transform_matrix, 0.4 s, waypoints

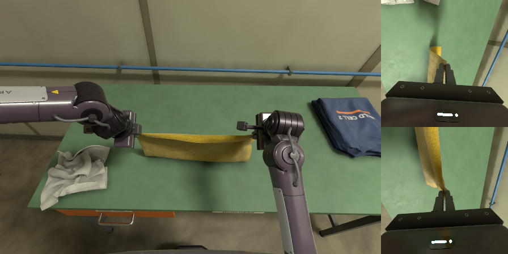R 513 -231 1020, 48 -1 -88, 88 -2 48, 4. L 520 198 1020, 47 -1 -88, 88 -2 47, 4. Base. Head 0 52. Camera 131 1 1559, 61 0 -79, 0 -100 0
right matrix: 0.019 0.878 0.478 0.513 1.000 -0.016 -0.010 -0.231 -0.002 0.478 -0.878 1.020; gripper: 0.004
left matrix: 0.021 0.881 0.473 0.520 1.000 -0.018 -0.009 0.198 0.001 0.473 -0.881 1.020; gripper: 0.004
base: 0.000 0.000 0.000
head: 0.000 0.907

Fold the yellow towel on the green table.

right matrix: 0.019 0.914 0.406 0.466 1.000 -0.019 -0.003 -0.231 0.005 0.406 -0.914 0.990; gripper: 0.000
left matrix: 0.021 0.917 0.399 0.473 1.000 -0.019 -0.011 0.199 -0.002 0.399 -0.917 0.991; gripper: 0.000
